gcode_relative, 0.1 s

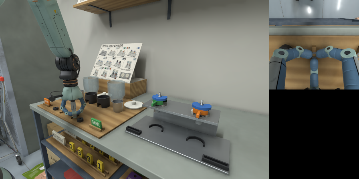R 346 136 16, 0 -1 -100, 51 86 -1, 11, tips 0 -13 133, 12 7 133, -12 7 132. Base. Camera 15 -434 311, 80 54 -26, 56 -83 0

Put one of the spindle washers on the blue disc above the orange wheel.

G91 G1 X0.0 Y0.0 Z0.0 A0.0 B0.0 C0.0 S0.0
M100 (thumb) 0.0 1.3 0.0
M100 (index) -1.3 -0.8 0.1
M100 (middle) 1.3 -0.7 0.2
